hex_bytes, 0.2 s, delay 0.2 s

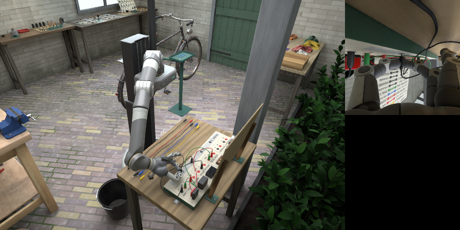R 49 983 819, 83 53 20, -22 -3 98, 4, tips 0 -17 159, 30 102 173, 0 11 161, -30 102 173. Base. Camera 1039, 0 59 81, 100 -1 0

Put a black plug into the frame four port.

7E97FE7F98009D87EBDD98008007FF80083F7B980080080080081A7DF800800800
